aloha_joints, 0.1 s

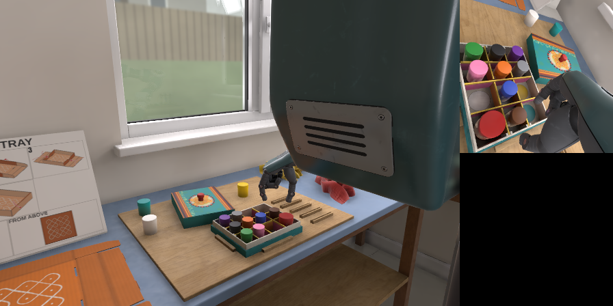R joints 39 77 -68 119 68 -33 -2, 420 -215 87, 0 2 -100, 71 70 1, 32, tips 15 14 125, 15 79 125, 6 43 73, -10 41 63, -22 40 57. Torso joints 704. Base. Camera -124 330 422, 78 -56 -26, -58 -81 -1
[0.675, 1.344, -1.188, 2.069, 1.192, -0.577, -0.037, 0.33, 0.015, 0.014, 0.125, 0.015, 0.079, 0.125, 0.006, 0.043, 0.073, -0.010, 0.041, 0.063, -0.022, 0.040, 0.057, 0.704, 0.000, 0.000, 0.000]

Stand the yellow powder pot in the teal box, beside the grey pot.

[0.764, 1.216, -1.153, 1.848, 1.385, -0.666, -0.249, 0.34, 0.015, 0.014, 0.125, 0.015, 0.079, 0.125, 0.006, 0.044, 0.073, -0.010, 0.040, 0.065, -0.021, 0.040, 0.058, 0.704, 0.000, 0.000, 0.000]
